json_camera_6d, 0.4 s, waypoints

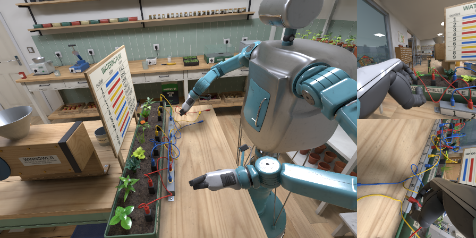R 26 -45 1101, -34 36 87, -54 68 -50, 0, tips 19 36 106, 19 58 108, 7 45 63. L 58 207 565, -60 36 71, 77 2 64, 12, tips 17 -28 106, 17 -66 108, 6 -44 74. Base. Camera 652, -7 -84 -54
{"right": {"position": [0.026, -0.045, 1.101], "rotation": [0.765, 0.643, 0.034, -0.545, 0.675, -0.497], "gripper": 0.000, "thumb": [0.019, 0.036, 0.106], "index": [0.019, 0.058, 0.108], "middle": [0.007, 0.045, 0.063]}, "left": {"position": [0.058, 0.207, 0.565], "rotation": [-0.217, -0.933, 0.287, 0.770, 0.017, 0.638], "gripper": 0.012, "thumb": [0.017, -0.028, 0.106], "index": [0.017, -0.066, 0.108], "middle": [0.006, -0.044, 0.074]}, "base": [0.000, 0.000, 0.000]}

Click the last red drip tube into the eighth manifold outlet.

{"right": {"position": [-0.034, -0.008, 1.073], "rotation": [0.373, 0.879, 0.297, -0.698, 0.477, -0.535], "gripper": 0.000, "thumb": [0.021, 0.059, 0.089], "index": [0.023, 0.034, 0.091], "middle": [0.007, 0.045, 0.063]}, "left": {"position": [0.058, 0.207, 0.565], "rotation": [-0.217, -0.933, 0.287, 0.770, 0.017, 0.638], "gripper": 0.012, "thumb": [0.017, -0.027, 0.106], "index": [0.017, -0.066, 0.108], "middle": [0.006, -0.044, 0.073]}, "base": [0.000, 0.000, 0.000]}
